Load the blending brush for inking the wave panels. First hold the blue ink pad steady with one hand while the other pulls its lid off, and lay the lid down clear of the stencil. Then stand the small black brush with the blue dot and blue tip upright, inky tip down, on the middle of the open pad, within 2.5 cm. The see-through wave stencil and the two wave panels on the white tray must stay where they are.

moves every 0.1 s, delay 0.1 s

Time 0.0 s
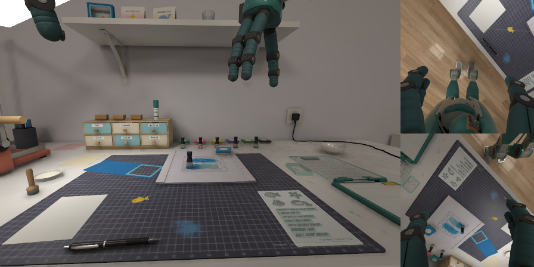C512 R528489336500600501432500426126t500425646i512574647m488574647e600451328 L453484283500600501568500573126t500575645i512426647m488426647e402445233 E453511

hold
R500504500e498510504 L500504500e499508503
R499512500499500499500e495527510 L500512501e497523508
R499518501e492540514 L499519501499500499500e496534511
R500519500e492544514 L499519500e497534511
R499512499e491538513 L500512500e499524508
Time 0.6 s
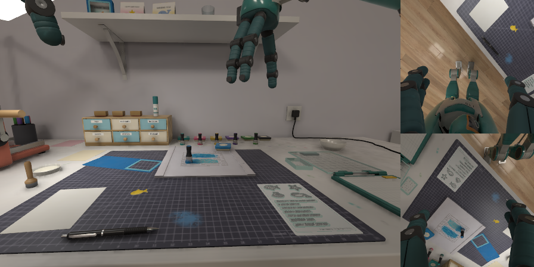C512 R528490337501600500432501426126t500425646i512574647m488574647e598455332 L452484284501600500568500573126t500575645i512426647m488426647e400449236 E453511

R500505499501500501500e492527510 L501504499501500501500e501514506
R500499500e496512505
hold
hold
hold
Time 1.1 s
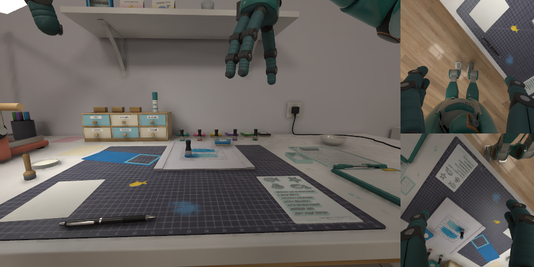C512 R527488337500600501432501427126t500425646i512574647m488574647e594463336 L452482284500600501568499573126t500575645i512426647m488426647e400452239 E453511

E564500
hold
hold
hold
hold
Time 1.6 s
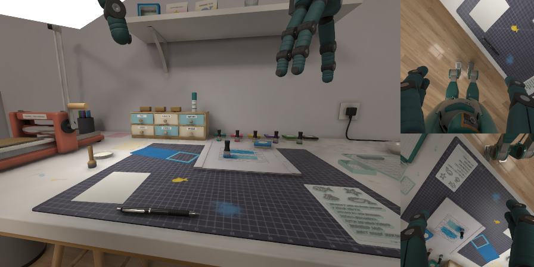C512 R549488329500600501418501442126t500425646i512574647m488574647e614463314 L464482293500600501582499557126t500575645i512426647m488426647e403452260 E465511

hold
R501504507500502500500t500503500i500497500m500497500 L500500502503501498500t500497500i500503500m500504500e495499496
R503507515501506500500t500510500i500490500m500490500 L500500504506501495500t500488500i500512500m500512500e491498492
R506511524501510500500t500509503i500493502m500493502 L500500506509502492500t500488500i500512500m500512500e483498485
R507515532502514501500t500501500i500499500m500499500 L500501507511502490500t500490500i500511500m500511500
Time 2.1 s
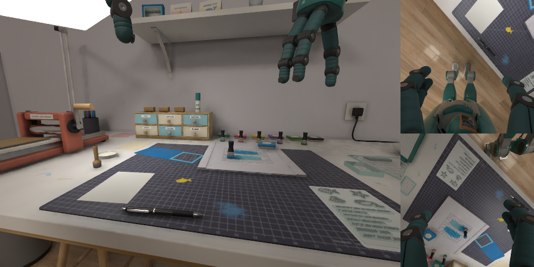C512 R550490333500600501414501448118t500432646i512567647m488567647e615463313 L465483295505600507583492555116t500568646i512434647m488434647e402452260 E466511

R508517538503516501500t500501499i500497499m500497499 L500501508513502489500t500498501i500501501m500501501
R509518541503517500500t500500498i500498499m500498499 L500501510514503488500t500488503i500510502m500510502
R509518542503517500500t500502499i500497499m500497499 L499500510514503488500t500501499i500502499m500502499
R509518542504518500500t500507501i500495501m500495501 L499501510514503487500t500500499i500501499m500501499
R509518542504518500500t500521503i500485502m500485502 L500501510515503487500t500502499i500498499m500498499e483531484
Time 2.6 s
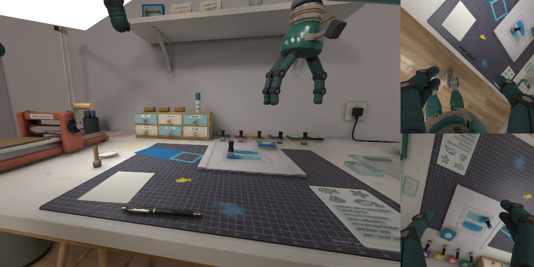C512 R555499354500600505403501477112t500434646i512564647m488564647e616464313 L466483300526592530581462545097t500559647i512444648m488444648e392458251 E466511

R509518542503518501500t500503501i500497501m500497501 L500501509515503487500t500484501i500511501m500511501
R509518542503517501500t500494499i500505499m500505499 L500501510514503488500t500499499i500500499m500500499
R508517542504517500500 L500501510514503488500i500498499
R508517542504518500500t500494498 L500502510515503487500m500494499
R508517542504518500500i500502499m500502499 L500502510515503487500
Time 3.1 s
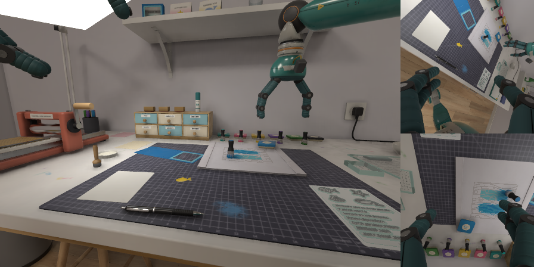C512 R559509377502600510400501510109t500436646i512562647m488562647e610457316 L466483306548572551571434526096t500557646i512444647m488444647e383474242 E466511

R509518543504517501500 L500501511514503488500
R509519544504516501500 L500501511514503488500
R509521544503514500500 L501502511515503487500
R508523543502510500500 L500502510515503487500
R506525539502506500500 L500502510513502488500
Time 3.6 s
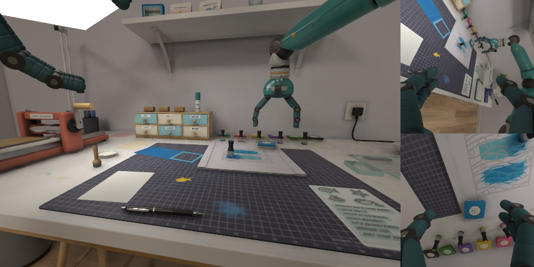C512 R564520400505599513408499538111t500435646i512563647m488563647e592444325 L467483312565543563554416501100t500559645i512443646m488442647e381493232 E466511

R505525534 L501502509511502490500
R503520526 L501501507509502492500
R502513517 L500501505507501494500
R500506508 L500500503504501496500
R500502502 L500500501
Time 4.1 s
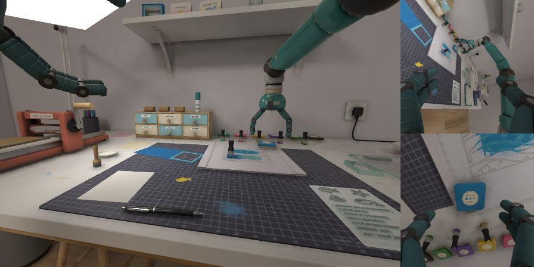C512 R567531414505599514409499542111t500435646i512563647m488563647e573453334 L467483316572521566541410484100t500559645i512442646m488442647e384507227 E466511

hold
hold
R497505499t500510500i500491500m500491500
R495510498499500499500t500513500i500488500m500488500
R493515497498499497500i500488500m500488500
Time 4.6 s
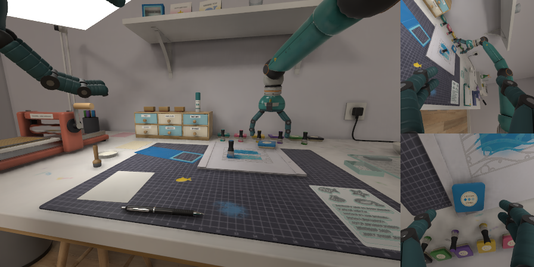C512 R566532414505599514409499542102t500440646i512559647m488559647e573454335 L467483316572520566540410484100t500559645i512442646m488442647e384508227 E466511

R493518497t500506500i500488500m500488500
R495517498499500499500t500504500i500488500m500488500
R498512499t500504500i500488500m500488500
R500507500t500506500i500488500m500488500
Rt500508500i500488500m500488500
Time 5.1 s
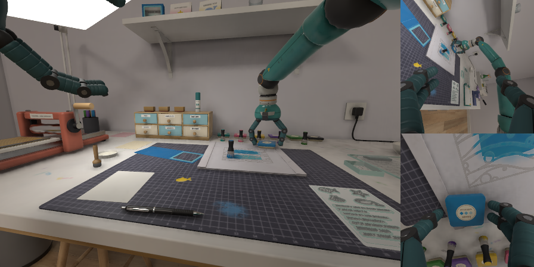C512 R564540413507599511409502541073t500450646i512541647m488541647e569457336 L467483316572520566540410484100t500559645i512442646m488442647e384508227 E466511

R500500500t500509500i500488500m500488500
Rt500509500i500494500m500494500
Rt500501500i500499500m500499500
Rt500511498i500493498m500493498
Rt500522496i500484496m500484496
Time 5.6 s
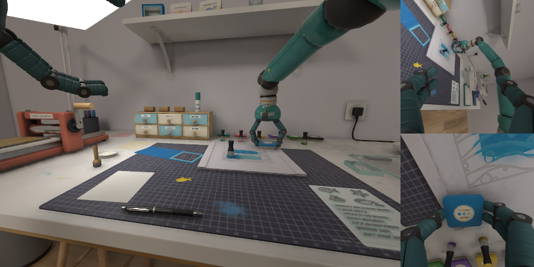C512 R564540413507599512409502541059t500456646i512533647m488533647e569458336 L467483316572520566540410484100t500559645i512442646m488442647e384508227 E466511

Rt500530493i500478494m500478494
Rm500478494
Rt500530493i500476493m500476493
hold
hold
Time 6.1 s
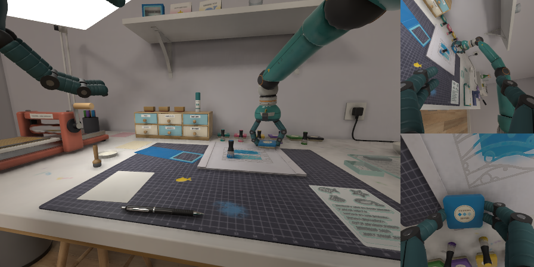C512 R564540413507599512409502541055t500459645i512532646m488531646e569458336 L467483316572520566540410484100t500559645i512442646m488442647e384508227 E466511

R500491500 L501500501501500499500t500495500i500503500m500503500
R499481500 L502500502502500498500t500492500i500506500m500505500
R497468497499500501500e508484495 L502500502503500497500t500494500m500505500
R494460493498500502500e513481493 L502500502504501497500i500505500m500505500
R486461484496500505500e516477489 L504499503505501496500
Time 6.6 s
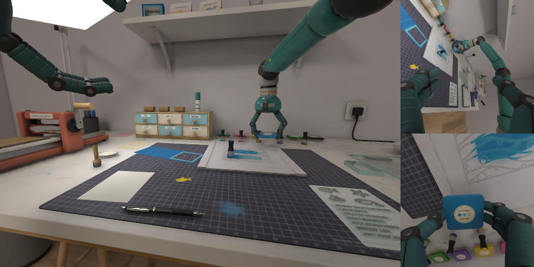C512 R563530412506599511409501541055t500459645i512531646m488531646e570453335 L468483317573516566537409481088t500553645i512448646m488447646e386510227 E466511

R477466476495501509500e519478490 L505499505506501495500
R471473470493501511500 L504500506507501494500t500501500i500502500m500502500
R469476467492500512500 L504499506507501494500t500494500i500507500m500507500
R468478466492500512500 L505500506507502494500t500500501i500502500m500502500
R468477467492501512500 L506499506508502493500t500499500i500499500m500499500
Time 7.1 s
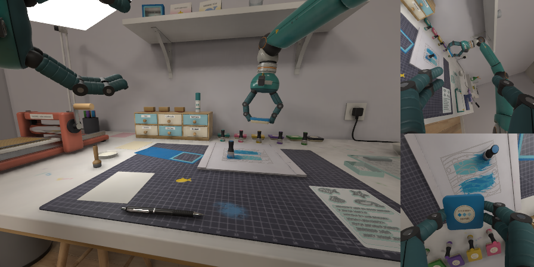C512 R549514398489599500410490542055t500459645i512531646m488531646e581443329 L470482320576501565528409469081t500550645i512453646m488452646e390518226 E466511

R468477467492501512500 L506499506508501493500
R468477466492500513500 L505499506508501494500
R467477466492500513500 L505499506508501494500
R468478467492500512500 L505499506507501493500
R468478467492500512500 L505499506507502493500
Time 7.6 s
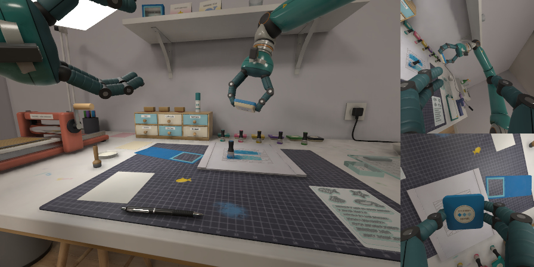C512 R531501379467594487414476545055t500459645i512531646m488531646e590441324 L473482323576482562516412455083t500551645i512451646m488450646e399528228 E466511

R468477467492500512500e511505496 L505499506508502494500
R468477467492501513500 L506499506508501494500
R468478468492501512500 L506500506507501493500
R467477467492500512500 L505499506507501493500
R467477467492500513500 L505499506508501494500
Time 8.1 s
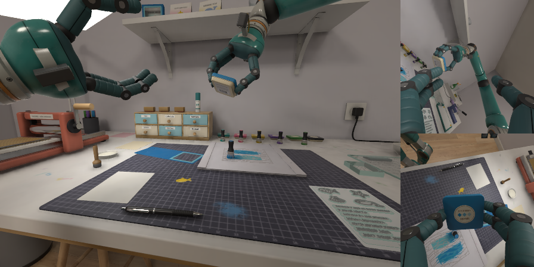C512 R513488360448582475421465550055t500459645i512531646m488531646e596443322 L476481326575464556503418443083t500551645i512451646m488450646e415538230 E466511

R468477467492500513500 L507498507507501495500
R469478468492500512500 L510497508506502495500
R472480471493500511500 L510495508504501497500
R475482474494500510500 L510493508502500498500
R480486479495500508500 L509494506
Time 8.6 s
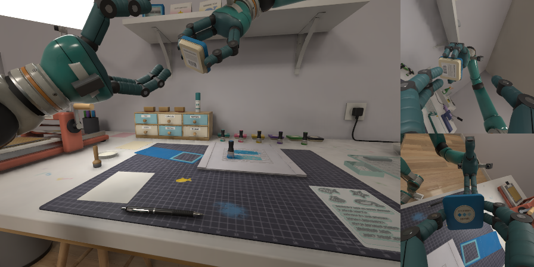C512 R496476343432564465430456556055t500459645i512531646m488531646e598443321 L480479330572452550495425435083t500551645i512451646m488450646e430542235 E466511

R485490484496500506500 L506496504
R492494491 L503499502
hold
hold
R500500501
L500500501t500496500i500505500m500504500
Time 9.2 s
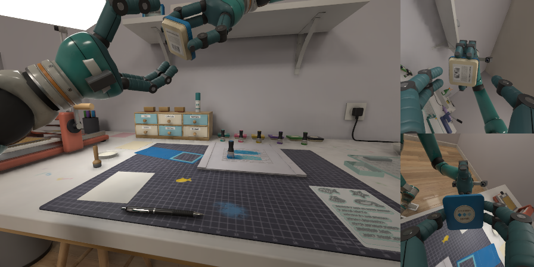C512 R491472337428558462433454558055t500459645i512531646m488531646e597443321 L483477331572452550495425434083t500551645i512451646m488450646e431541238 E466511

L504500505502501499500t500495500i500506500m500505500
L509499509504502498500m500505500
L511499510505502497500t500497500i500504500m500505500
L510500510504502497500m500503500
L506500506502501498500t500498500
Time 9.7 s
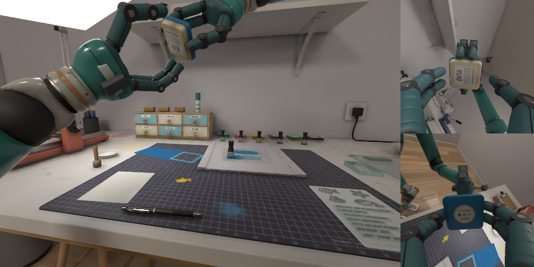C512 R491472337428558462433454558055t500459645i512531646m488531646e597442321 L486477334572448546491428431073t500546645i512456646m488455646e437541241 E466511

Lt500501500i500502500m500502500
Lt500494500i500506500m500506500
Lt500498500i500500501m500501500
Lt500497500i500503500m500504500
L500500501t500490500i500511500m500510500
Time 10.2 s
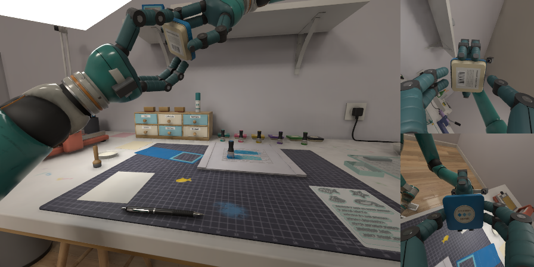C512 R491472337428558462433454558055t500459645i512531646m488531646e597442321 L487477336571446544489430430065t500542646i512460646m488460646e440540243 E466511

L501500501t500488500m500512500
Lt500488500i500511500m500511500
Lt500499500i500501500m500501500
Lt500488497i500508498m500507498
Lt500477494i500516496m500516496
Lt500469490i500522494m500522494
Lt500471490i500522494
Lt500470490i500523494m500523494
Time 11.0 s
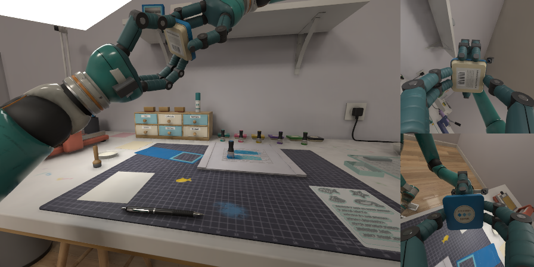C512 R491472337428558462433454558055t500459645i512531646m488531646e597443321 L488477336571446544489429430050t500535645i512468647m488468646e441540243 E466511

hold
R500499500
R503497501
R506495503
R510491506
R514489509 L498503500500500500500
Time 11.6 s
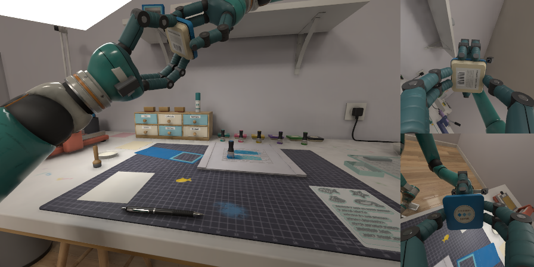C512 R492471338428558462433454558055t500459645i512531646m488531646e598443321 L488477336571446544489429430050t500534645i512468647m488468646e441540243 E466511

R514490508
R512491507
R507495504 L500499500
R502499502
hold
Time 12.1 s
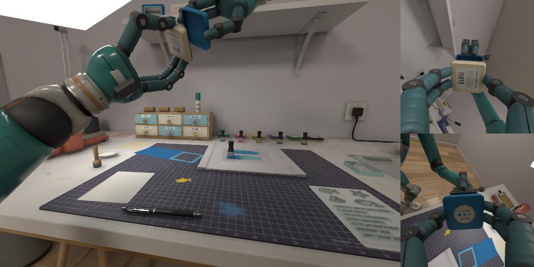C512 R498466341428558462433454558055t500459645i512531646m488531646e600444320 L488477336571445544489430430050t500534645i512468647m488468646e441540243 E466511

hold
R507497503
R514496506502499499500
R518506504506497495500
R518520499509495492500
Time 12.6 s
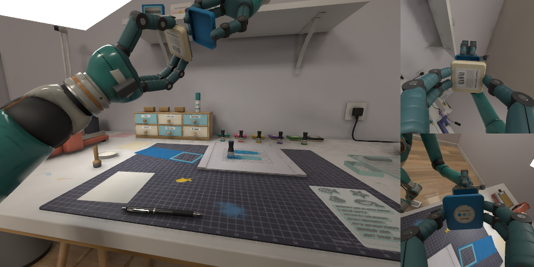C512 R502466343429560463431453556055t500459645i512531646m488531646e601445319 L488477336571445544489430430050t500534645i512468647m488468646e441540243 E466511

R519529496511494490500
R520532496512493489500
R520533496512493488500
R519533495512493488500
R519533495512493488500
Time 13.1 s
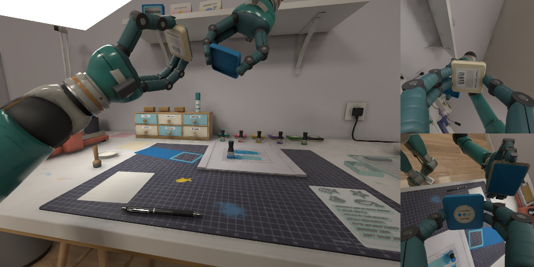C512 R513482341447579470417458537055t500459645i512531646m488531646e605450318 L488477336572445544489430430050t500534645i512468647m488468646e441540243 E466511

R519533495513493489500
R520533495513493489500
R520533495512493488500
R519534495512493488500e507505495
R519534494512493489500
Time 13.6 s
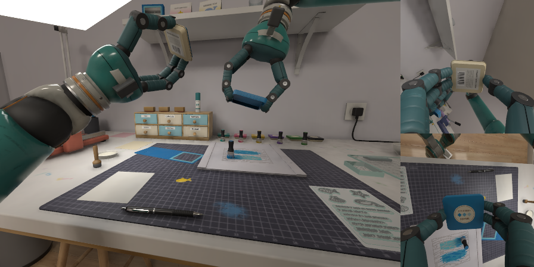C512 R524501339468594485406470517055t500459645i512531646m488531646e610456316 L488477336572445544489430430050t500534645i512468647m488468646e441540243 E466511

R520533494512492489500
R519533495513493488500
R519535495513493488500
R519534495512493489500
R513524496508496493500
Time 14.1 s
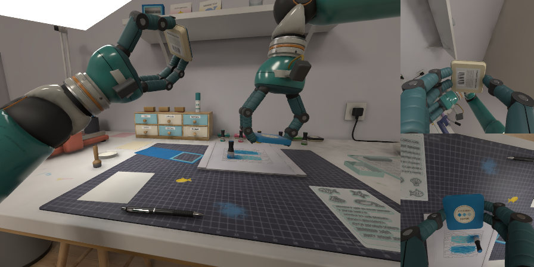C512 R535520337489599506401489499055t500459645i512531646m488531646e613459314 L488477336571445544489430430050t500534645i512468647m488468646e441540243 E466511

R506514498503498497500
R502511499501499498500
R502510500502499498500
R502510499
R502510499501499499500
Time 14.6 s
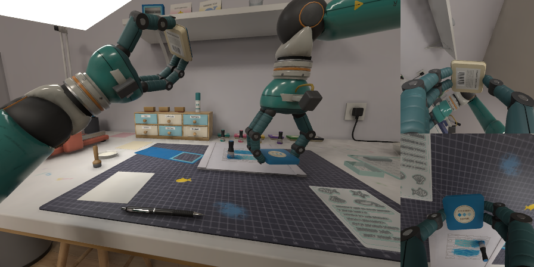C512 R538528337495599512400495494055t500459645i512531646m488531646e614460313 L488477336571445544489430430050t500534645i512468647m488468646e441540243 E466511

R503510500501499499500
R505510500502500499500e503512499
R504510500502500499500e504528501
R500515499501499499500e504540504
R498524498e500540504 Le500500500
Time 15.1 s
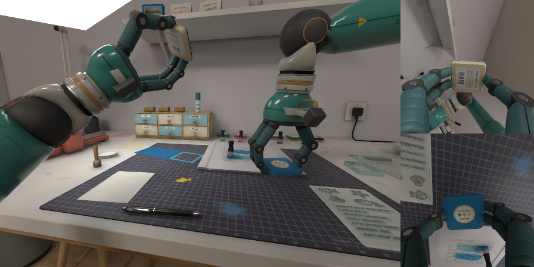C512 R540533337497599515400497494055t500459645i512531646m488531646e615465314 L488477336572445544489430430050t500534645i512468647m488468646e441540243 E466511

R499526499e498531502
R500520499e499522500
R500511500e501512499
Re501505499
R501504500
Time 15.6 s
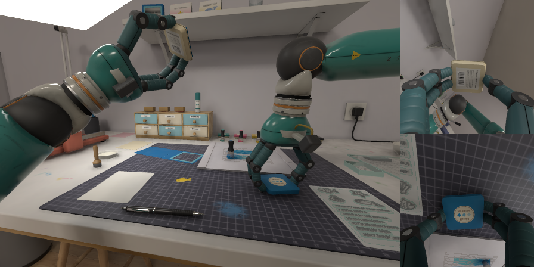C512 R539542336496599515400497493055t500458645i512530645m488531646e615480315 L488477336572445544489430430050t500534645i512468647m488468646e441540243 E466511

hold
hold
Rt500516498i500488498m500488498
R501503500t500499500i500499500m500499500
Rt500499500i500501500m500501500
Rt500498500i500503500m500503500
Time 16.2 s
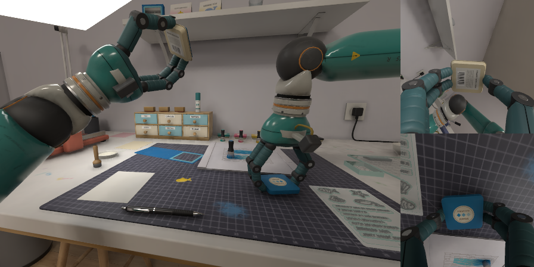C512 R539542336496599515400497493058t500456645i512530645m488531646e615480314 L488477336571445544489430430050t500534645i512468647m488468646e441540243 E466511

Rt500498500i500505501m500504500
R501501500t500493500i500514501m500513500
R501494500t500483500i500526501m500520500
R500483500t500480500i500534500m500523500
R498467501499501501500t500489500i500521499
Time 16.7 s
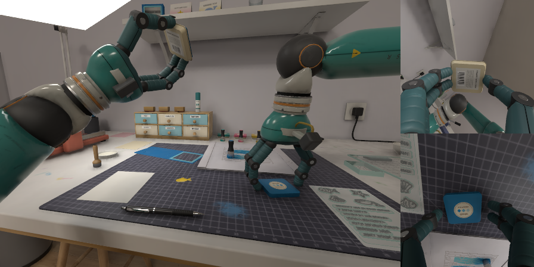C512 R540540336497599515400498493086t500445645i512548647m488547647e615480314 L488477336571445544489430430050t500534645i512468647m488468646e441540243 E466511

R495456502496502503500t500499500i500506500
R489453504493504507500
R483455505489506510500i500497501
R480458506487508511500
R480460507487508512500e492481507
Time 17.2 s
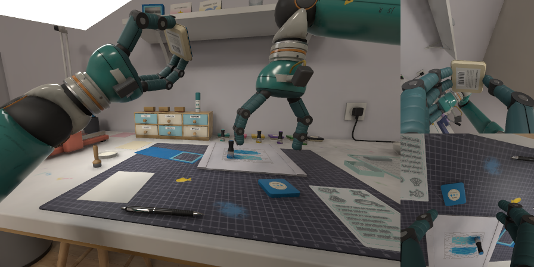C512 R534517338486599503401486501102t500440645i512560647m488559646e613476316 L488477336571445544489430430050t500534645i512468647m488468646e441540243 E466511

R481462507488508512500e494477504
R481463506488508512500e494473502 L500500500
R480462506487508512500
R480462506487508512500
R480463506487508512500
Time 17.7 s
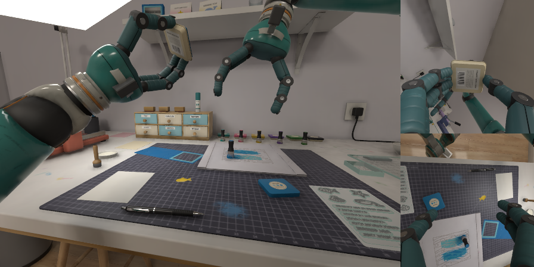C512 R522496340464592483408468522102t500440645i512559647m488559646e610463319 L488477336571445544489430430050t500534645i512468647m488468646e441540243 E466511

R481463506488508512500 Lt500471491i500524493
R481463506488508512500
R480463506487508512500
R480463506487508512500
R480465505488508512500
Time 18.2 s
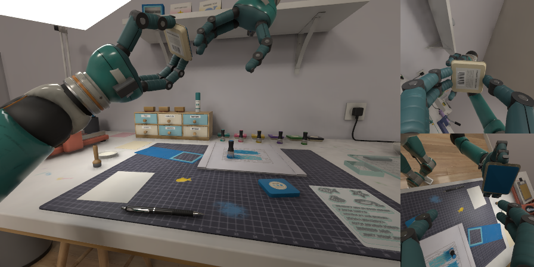C512 R511475343442576470421457544102t500440645i512559647m488559646e605451319 L488477336571445544489430430050t500534645i512468647m488468646e441540243 E466511

R475475500490507511500
R471488494492506508500
R475500491495503504500
R483508492498501502500
R492507495
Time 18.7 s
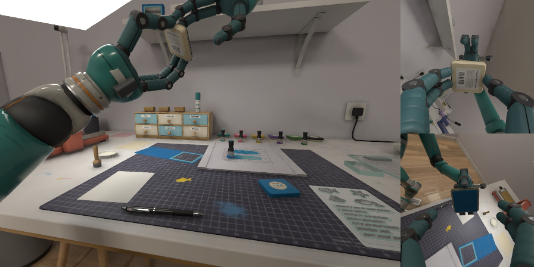C512 R498467341429562466432454558102t500440645i512559647m488559646e600440318 L488477336571445544489430430050t500534645i512468647m488468646e441540243 E466511

hold
hold
hold
R494504496501500499500t500508500i500492500m500491500
R489509493502501499500t500511500i500488500m500487500e497498501
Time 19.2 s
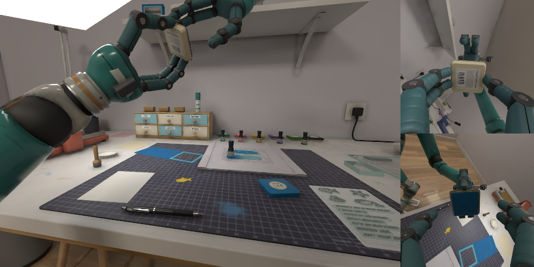C512 R496468340429561466433454558102t500440645i512559647m488559646e600440318 L488477336571445544489430430050t500534645i512468647m488468646e441540243 E466511

R486511492t500510500i500489500m500487500
R488509493t500507500i500488500m500488500
R493505495t500505500i500488500m500488500
Rt500505500i500488500m500488500
Rt500507500i500488500m500488500
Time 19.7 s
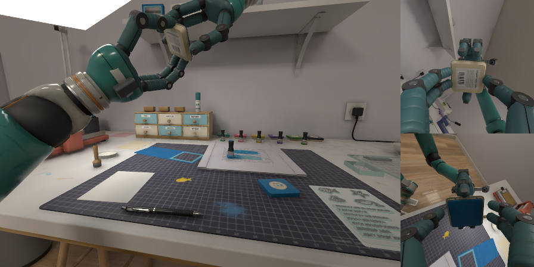C512 R491473336429563468433454558070t500453645i512541647m488539646e597437318 L488477336571445544489430430050t500534645i512468647m488468646e441540243 E466511

Rt500508500i500488500m500488500
Rt500510500i500494500m500495500
Rt500512500i500499500m500501500
Rt500502500i500497499m500498499
Rt500506499i500491498m500491498
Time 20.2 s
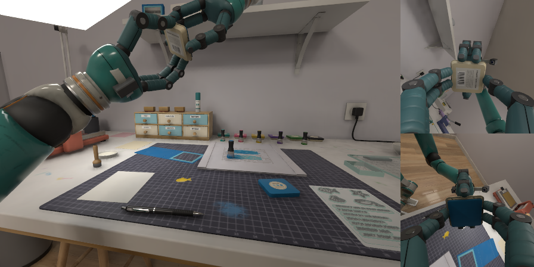C512 R491473336429562468433454558053t500463646i512533647m488533647e597437318 L488477336571445544489430430050t500534645i512468647m488468646e441540243 E466511

Rt500510498i500485497m500485497
Rt500514497i500485497m500485497
Rt500516497 Lt500478495i500518496m500518496
L499500500t500492499i500506499m500506499
Lt500501500i500499500m500499500
Rm500486497 L499500500t500502500i500498500m500498500
R501500501 L499500500t500503500i500497500m500497500
R506496503 L498500499t500504500i500496500m500496500
R513491508 L498500499t500511500i500487500m500487500
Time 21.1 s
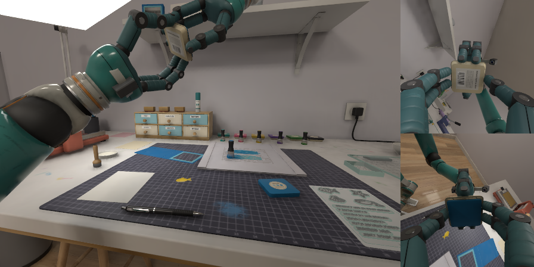C512 R491473337429562467433454558051t500462645i512530647m488530646e597437318 L487477336571445544489430430055t500537645i512465647m488465647e440540243 E466511

R523488515501500498500 L498501498t500516500i500483500m500483500
R531491522502500496500 L497501498t500513500
R533504528504500493500 L496501498
R531518531505499490500 L495501497
R530525532506499488500 L494501496
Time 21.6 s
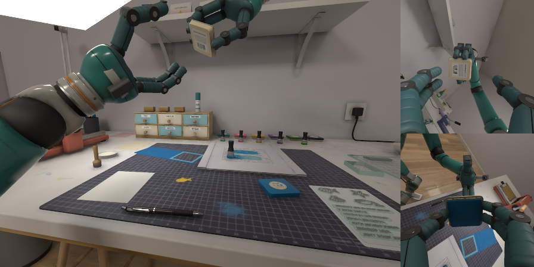C512 R504470346432567470430455556051t500462645i512530647m488530646e601442318 L486477335571446544489430430088t500553646i512448647m488448647e439541242 E466511

R529527532506499488500 L492501495
R530527532506499488500 L492502495
R529527532506499488500 L491503495
R529527532507499488500e487493504 L490502494
R529526532507499488500 L490502493
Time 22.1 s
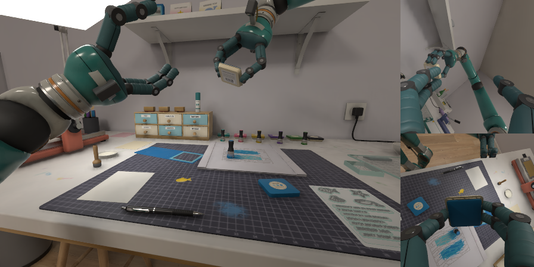C512 R520484364449583477421466550051t500462645i512530647m488530646e596437319 L482478333571445544489430430090t500554646i512447647m488447647e437542240 E466511

R529526532507499488500 L490503493
R529527532507499488500 L489503493
R529527532506500488500 L488502493
R529526532506500488500 L488502493
R529526532507499488500 L489503494
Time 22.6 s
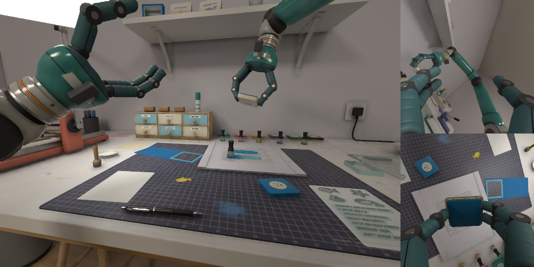C512 R536499382469594486414478546051t500462645i512530647m488530646e586434323 L476480329572446544489430430090t500554646i512447647m488447647e434543236 E466511

R529526532507499488500 L490503494
R529526532507499488500 L490502494
R528526532507499488500 L491502495
R528526531506499488500 L492502496
R527528531506499489500 L493501496
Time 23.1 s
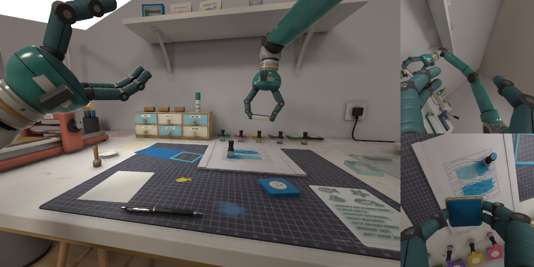C512 R552514400490599497410492542051t500462645i512530647m488530646e574440330 L470481326572446544489430430090t500554646i512447647m488447647e431544233 E466511

R523534526506499491500 L494501496
R517539518504500493500 L495501497
R509538509502500496500 L496501498
R503533504 L497501498
R500522501501500500500 L497501498
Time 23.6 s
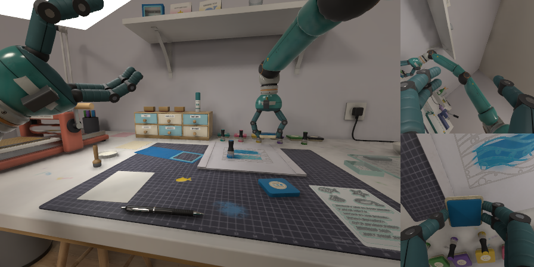C512 R563534411505600504409502541051t500462645i512530647m488530646e565455337 L467481324572446544489430430090t500554646i512447647m488447647e430545231 E466511

R500514500 L497501498
R500506500
R500502500
hold
hold
